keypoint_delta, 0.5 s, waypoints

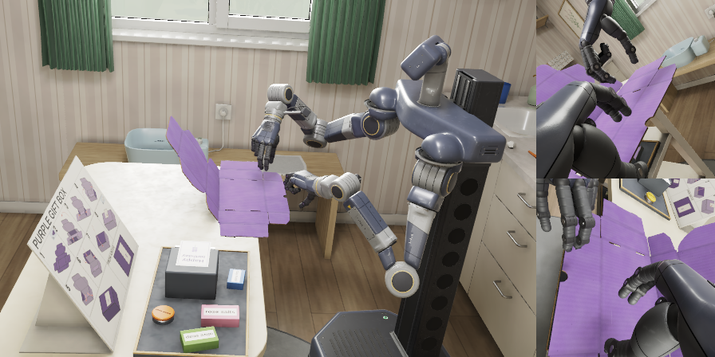R 58 825 1867, -1 100 -4, -35 -4 -94, 50, tips 15 14 125, 24 79 125, 6 79 125, -10 40 66, -21 39 60. L 152 871 1734, -33 86 39, 56 51 -65, 59, tips 15 -12 125, 23 -85 126, 7 -86 125, -10 -40 66, -22 -40 59. Base. Camera 1747, 3 43 90, 100 -7 0

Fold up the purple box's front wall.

R420512464492499506512504510t500501500i500500500m500500500r500500500l500500500 L494533496476481530508499496t500486498i500513499m500513499r500500499l500500500 B500500500
